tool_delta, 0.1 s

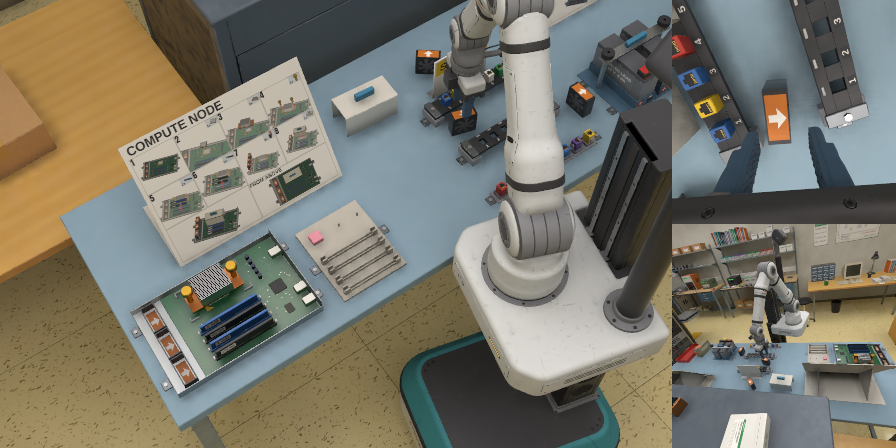R 193 1455 1236, 0 100 0, 30 0 -95, 42. Base. Camera 1558, -5 84 54, 100 6 0

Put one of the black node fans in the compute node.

R508494509500501500500 B500500500
